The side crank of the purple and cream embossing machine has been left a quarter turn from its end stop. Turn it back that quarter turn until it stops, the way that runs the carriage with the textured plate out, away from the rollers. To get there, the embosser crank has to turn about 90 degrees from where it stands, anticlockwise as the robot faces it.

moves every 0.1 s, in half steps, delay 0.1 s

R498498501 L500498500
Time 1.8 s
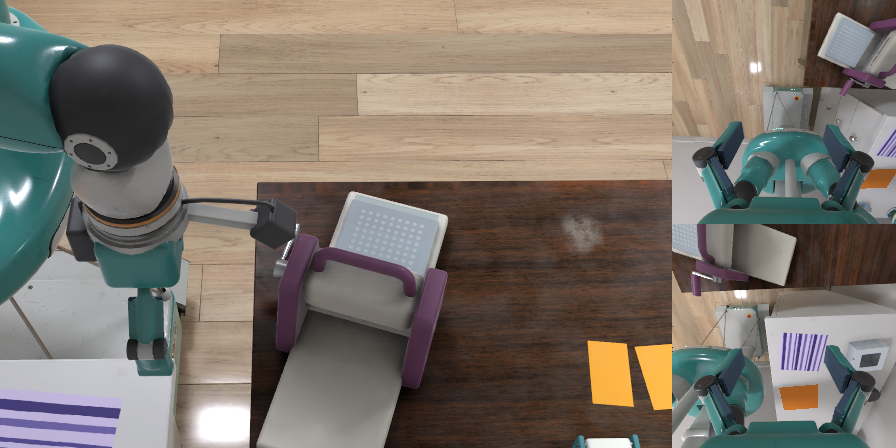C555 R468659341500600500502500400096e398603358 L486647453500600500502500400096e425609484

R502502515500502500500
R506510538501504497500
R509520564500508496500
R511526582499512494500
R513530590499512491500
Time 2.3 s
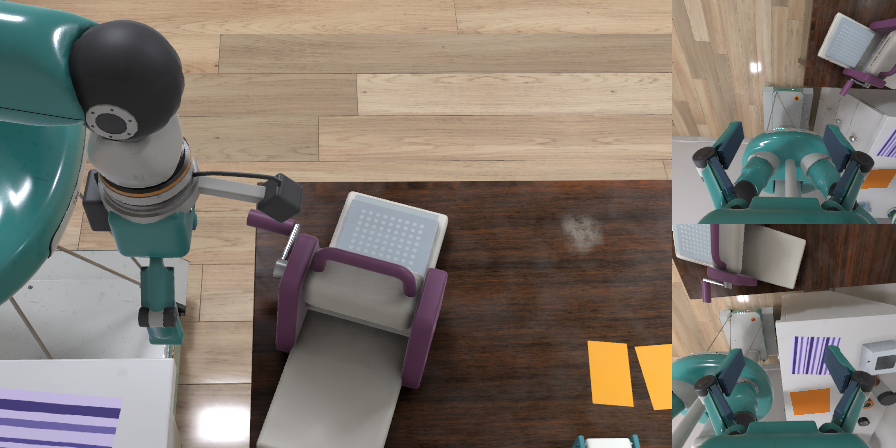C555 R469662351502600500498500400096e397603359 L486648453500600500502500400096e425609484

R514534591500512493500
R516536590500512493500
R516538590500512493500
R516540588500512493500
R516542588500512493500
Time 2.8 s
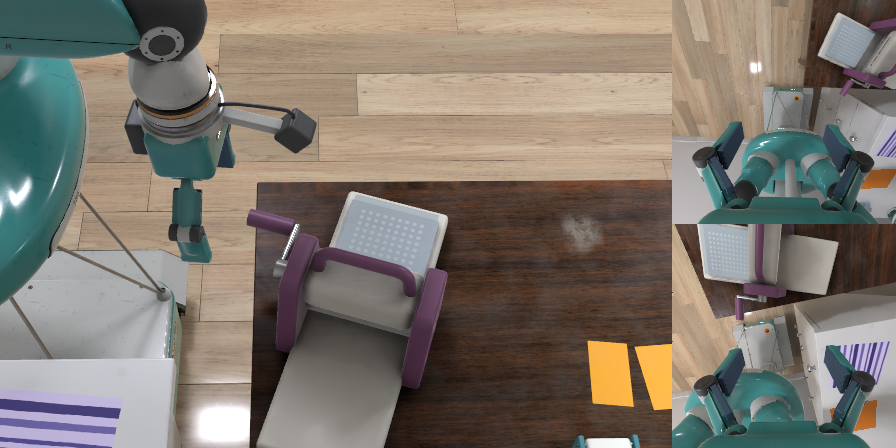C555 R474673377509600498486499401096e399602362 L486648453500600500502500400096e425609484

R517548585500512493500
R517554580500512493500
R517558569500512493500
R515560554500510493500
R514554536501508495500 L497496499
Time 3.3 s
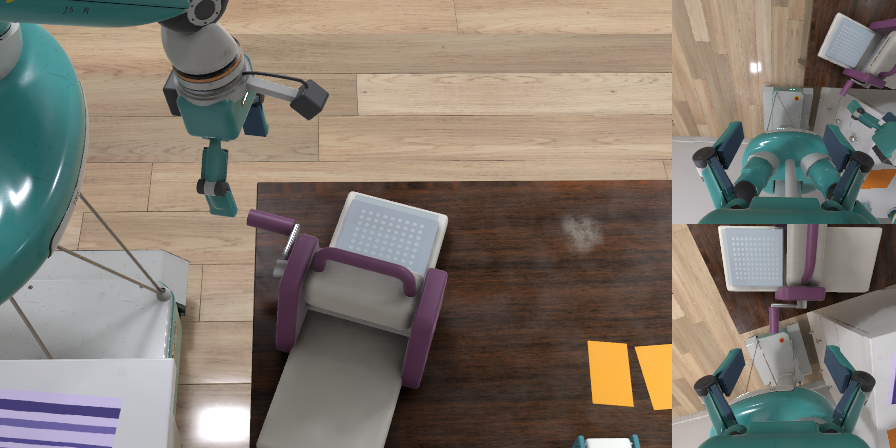C555 R479688398514599495474499403096e410603370 L486648453500600500502500400096e425609484

R510542517502506496500
R506526506501504497500
hold
hold
hold
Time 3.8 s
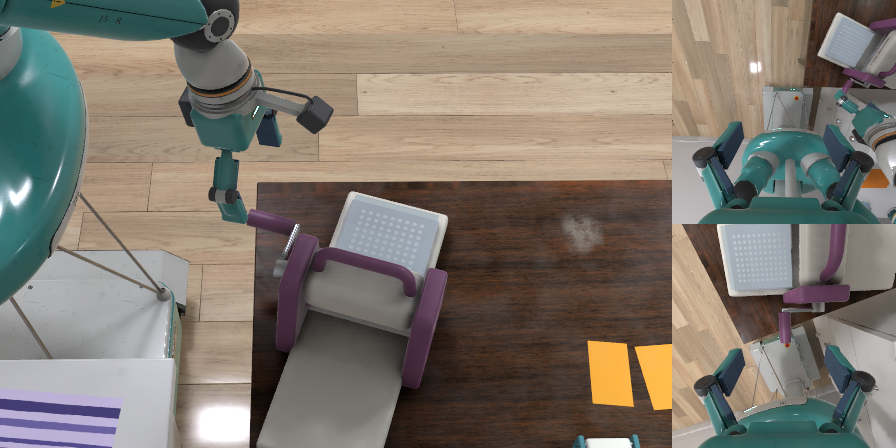C555 R481697402516598495470500404096e416605373 L486647453500600500502500400096e425609484

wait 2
R497496499
hold
R499496498
R500496500
hold
R500504500500500500480
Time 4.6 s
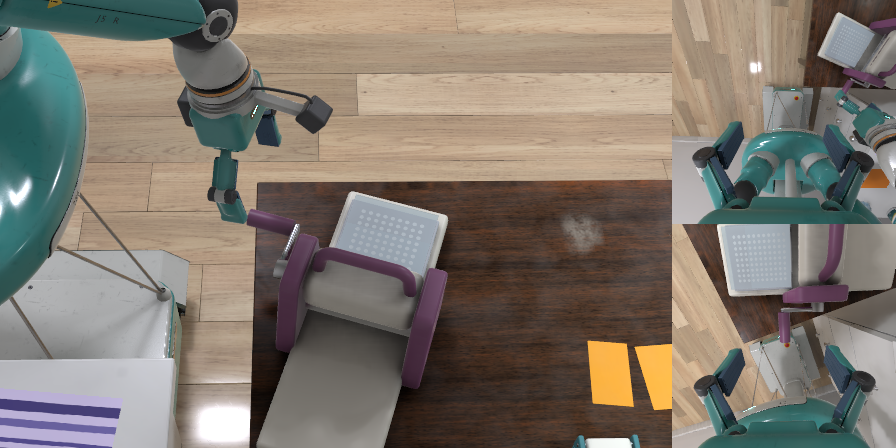C555 R481696401517598495470500404096e416605373 L486647453500600500502500400096e425609484

R503526498
R508548498500500500460
R510560497500500500460
R510560497500500500460
R508548498499500498472
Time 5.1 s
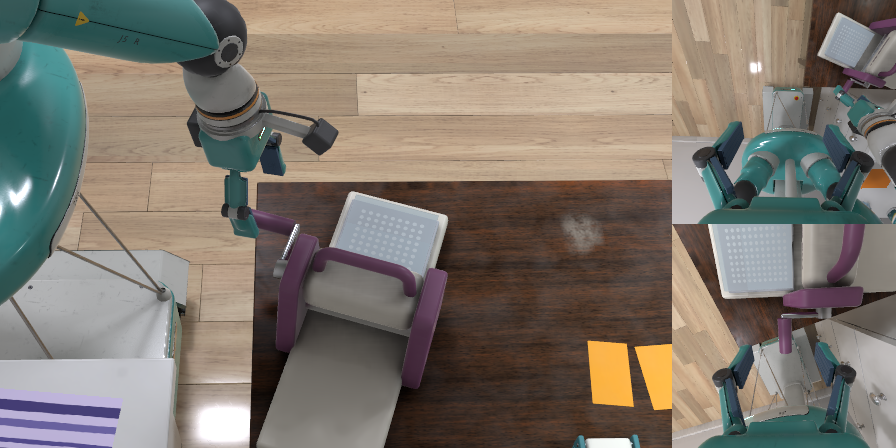C555 R482706401516599495471500404070e422607374 L486647453500600500502500400096e425609484

R505532497
R502514499
hold
hold
R498498501500500500475
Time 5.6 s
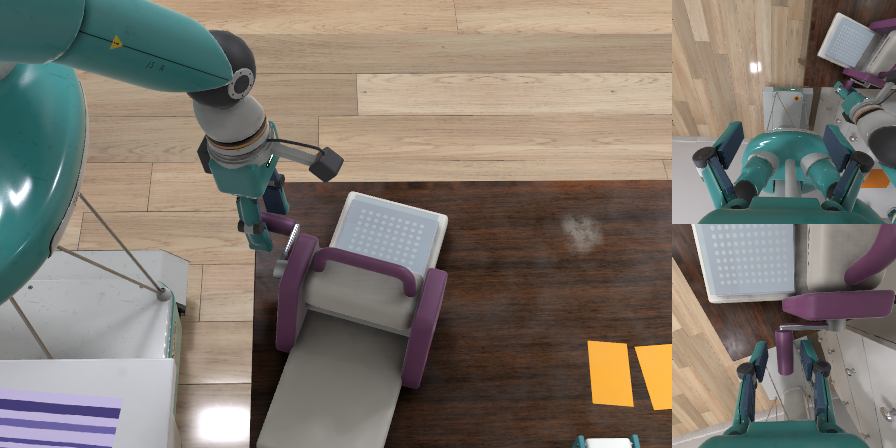C555 R484714400517598495470500404042e427610375 L486647453500600500502500400096e425609484

hold
hold
R499496498
hold
hold
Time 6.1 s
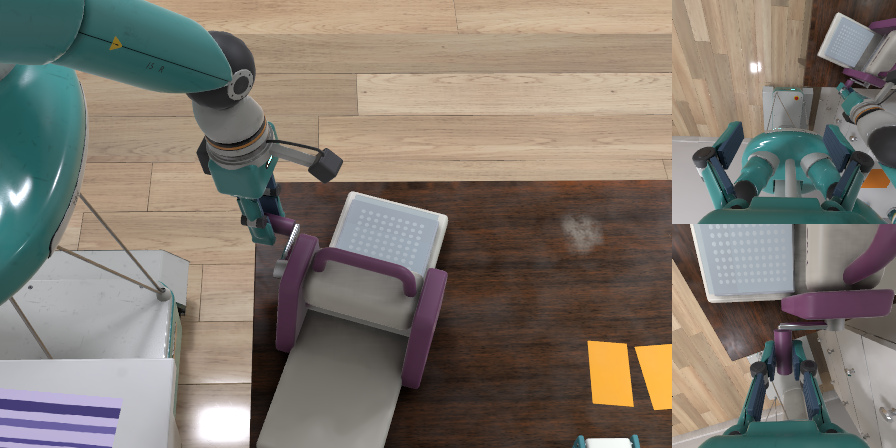C555 R483714400517598494470500404019e427610375 L486647453500600500502500400096e425609484

R501496502502500499497
hold
hold
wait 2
R500506500498500501500
R499516498494500501500
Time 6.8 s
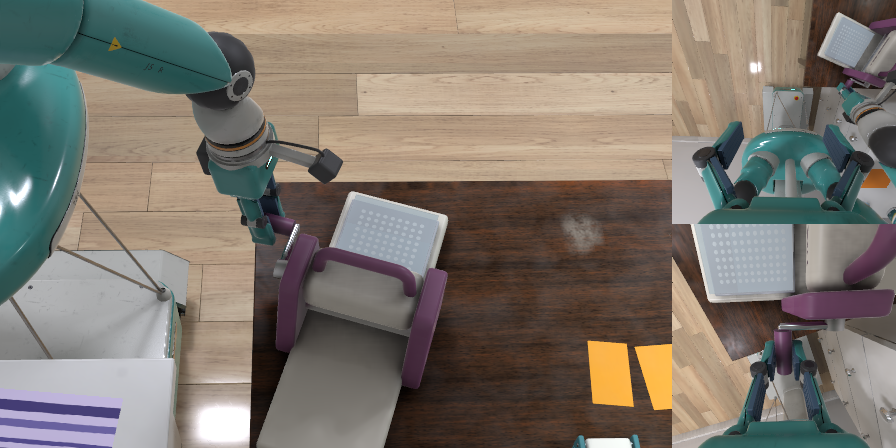C555 R483714400517598495471500404019e427610375 L486647453500600500502500400096e425609484

R500526496492500502500
R498532492490500503500
R496532486490500503500 L500498500
R494530482490500503500
R493528476490500503500
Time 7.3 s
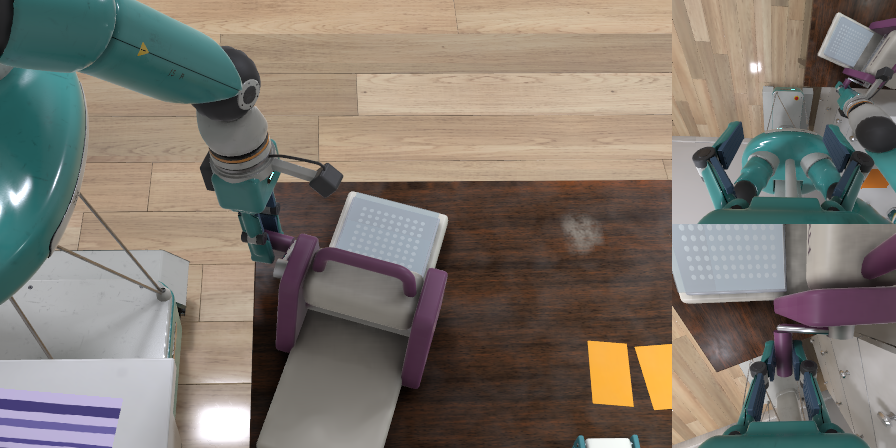C555 R483722398514598486471491405019e432614377 L486647453500600500502500400096e425609484

R491524473490500503500
R491518468490500503500
R489514465490500503500
R489508465490500503500
R488504468492502502500
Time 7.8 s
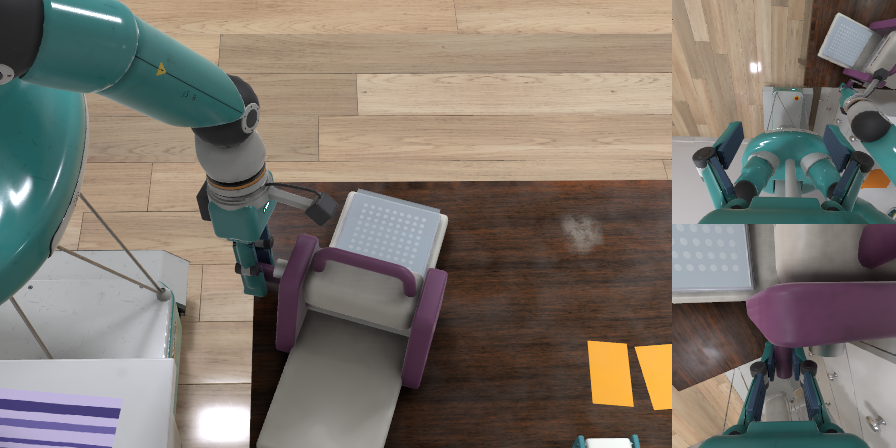C555 R481729391511597477472481406019e436617377 L486647453500600500502500400096e425609484

R492498475494502501500
R493494481
R496494489500500500500
hold
hold
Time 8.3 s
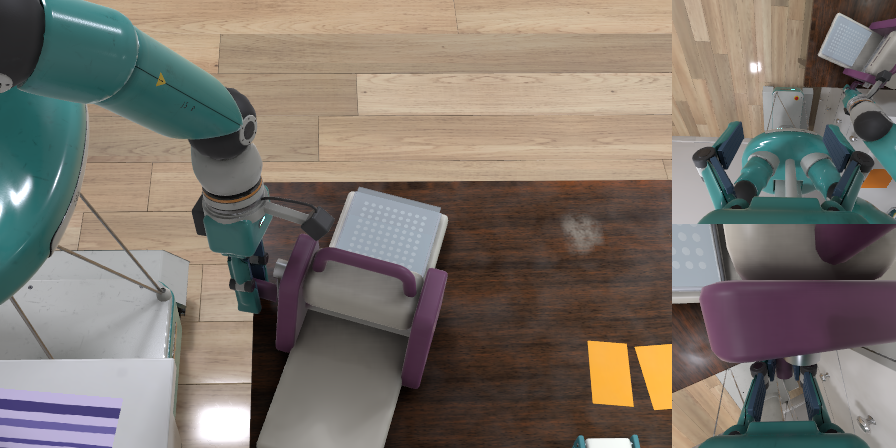C555 R479729387510596474472478407019e436617375 L486647453500600500502500400096e425609484

R496494493500500500516
hold
hold
hold
hold
hold
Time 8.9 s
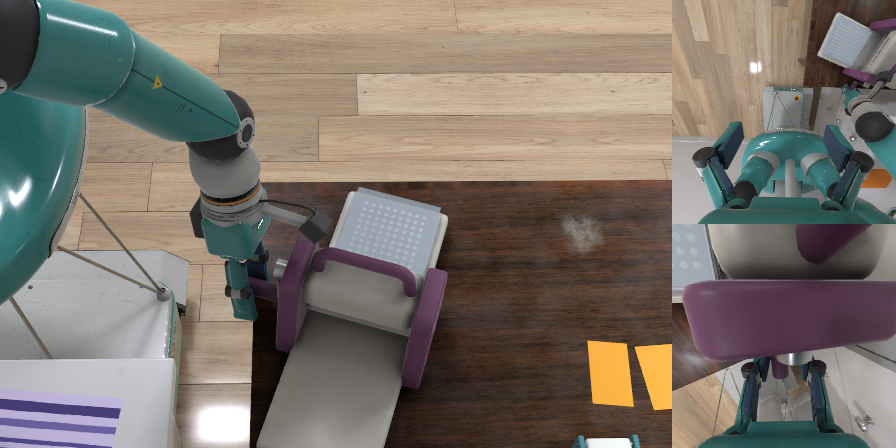C555 R479729385510596474472478407035e436617374 L486647453500600500502500400096e425609484

R498494501500500500522
R497474506
R495452512500500500528
R491432517
R490418519500500500515
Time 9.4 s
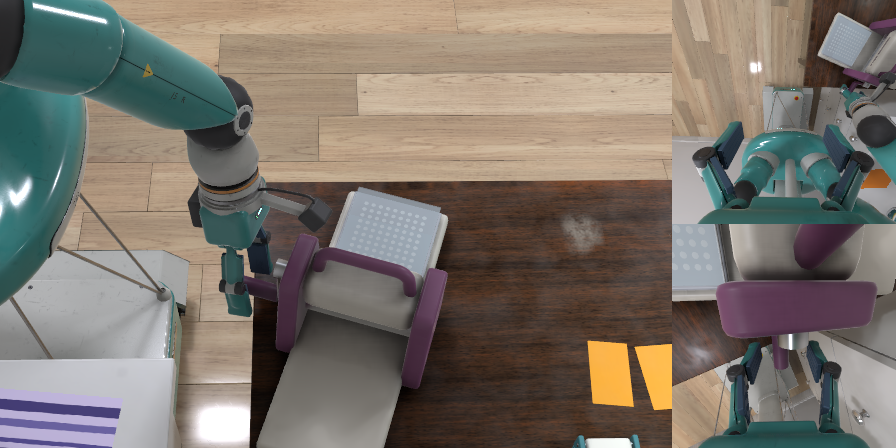C555 R479724387510596474472478407065e432614375 L486647453500600500502500400096e425609484

R491412521
R491412521500502500517
R490416519
R491420517500500500512
R494434513
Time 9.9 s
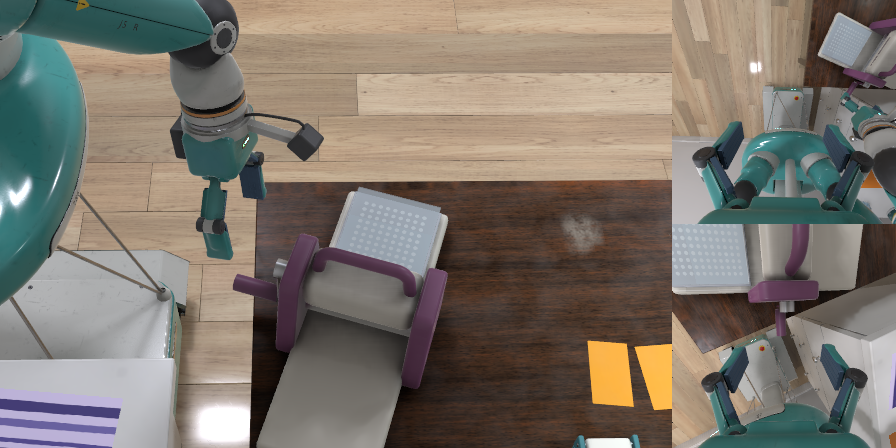C555 R476701393511596474471478407091e419606375 L486647453500600500502500400096e425609484

R496452509
R499474505
hold
hold
hold
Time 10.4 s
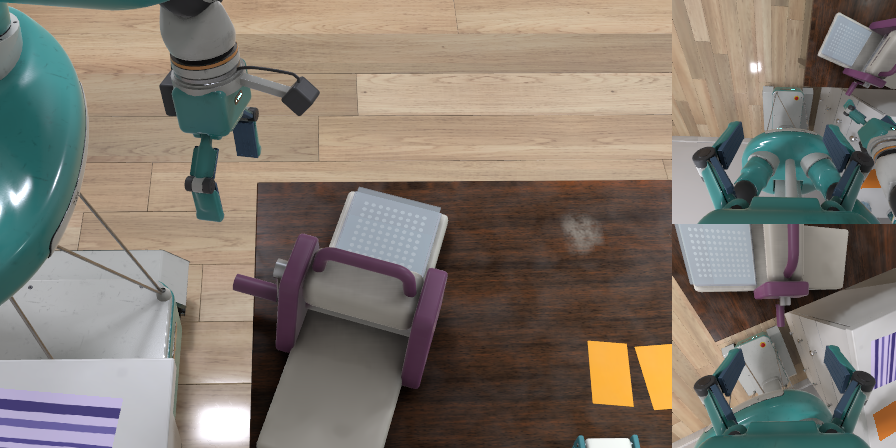C555 R475690395511596474471478407096e414604375 L486647453500600500502500400096e425609484

hold
hold
hold
hold
hold
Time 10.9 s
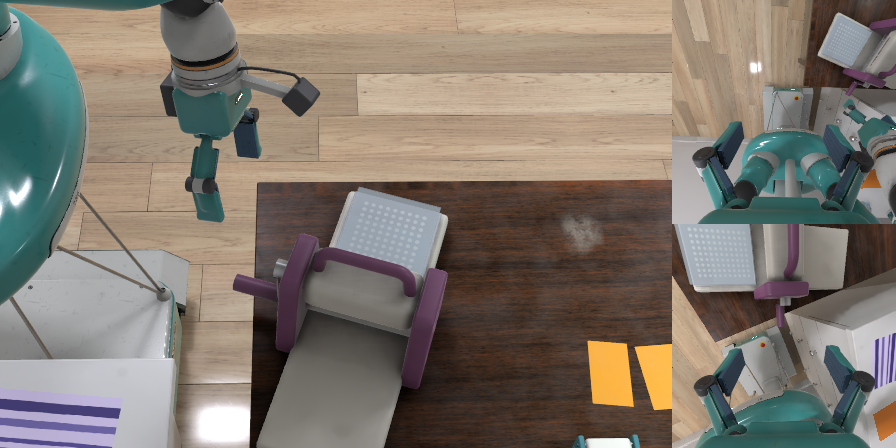C555 R475690395511596474471478407096e414604375 L486647453500600500502500400096e425609484

hold
hold
hold
hold
hold
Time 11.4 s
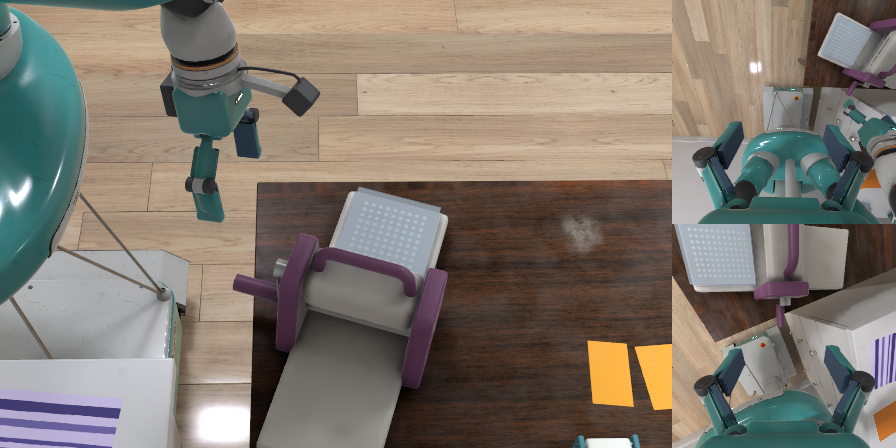C555 R475690395511596474471478407096e414604375 L486647453500600500502500400096e425609484

hold
hold
hold
hold
hold
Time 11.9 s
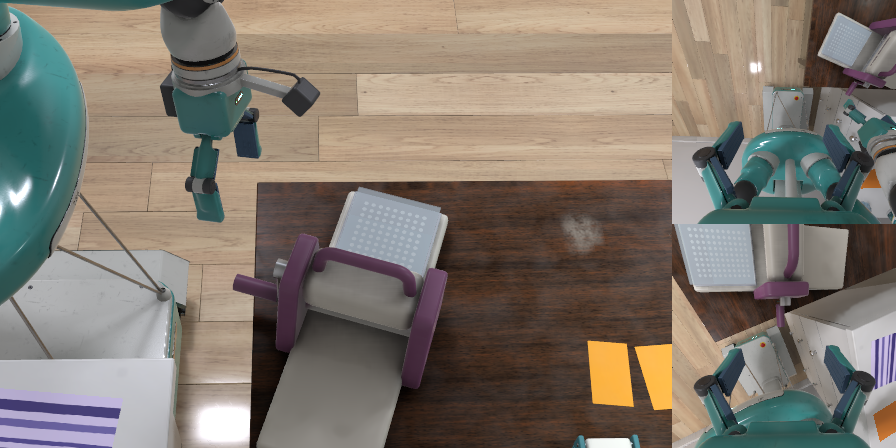C555 R475690395511596474471478407096e414604375 L486647453500600500502500400096e425609484

done
